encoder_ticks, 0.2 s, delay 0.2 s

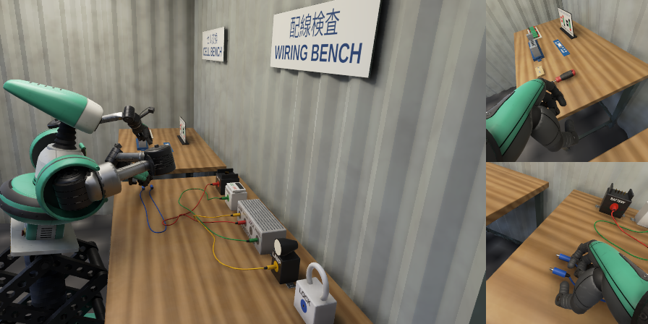R joints 111 -7 -99 105 -128 84 -41, 391 226 30, 9 41 -91, 98 -21 0, 14, tips 17 26 106, 17 67 107, 6 43 74, -10 40 66, -21 39 59. L joints 150 85 -118 121 -119 92 -70, 512 406 172, 40 -15 -90, -34 -94 0, 15, tips 17 -26 107, 17 -68 108, 6 -44 74, -10 -40 66, -21 -39 59. Torso joints 176. Base. Camera -32 -1244 625, 54 79 -30, 84 -55 5
3310,1969,921,3244,589,3004,1579,14,17,26,106,17,67,107,6,43,74,-10,40,66,-21,39,59,3753,3011,701,3428,695,3095,1251,15,17,-26,107,17,-68,108,6,-44,74,-10,-40,66,-21,-39,59,176,0,0,2048

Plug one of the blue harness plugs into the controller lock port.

3207,1955,923,3201,498,3020,1539,15,17,26,106,17,67,107,6,43,74,-10,40,66,-21,39,59,3754,3011,701,3428,695,3096,1250,15,17,-26,107,17,-68,108,6,-44,73,-10,-40,66,-21,-39,59,175,0,0,2048
